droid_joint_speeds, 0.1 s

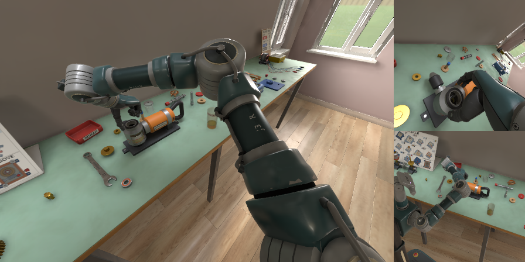R joints 112 16 -108 82 -105 92 -71, 636 -36 995, 3 1 -100, 71 -71 2, 68, tips 15 5 125, 23 88 126, 6 88 125, -10 40 66, -22 39 59. Torso joints 607. Base. Head -30 42. Camera 127 -44 1335, 64 -37 -67, -50 -87 0

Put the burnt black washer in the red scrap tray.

[-0.05, 0.00, -0.03, 0.02, -0.04, -0.04, 0.04, 0.30, 0.000, 0.020, 0.004, 0.000, 0.000, 0.000, 0.000, 0.000, 0.000, 0.000, 0.000, -0.017, 0.000, 0.000, 0.000, 0.000, 0.000, 0.000, 0.00, 0.00, 0.00]
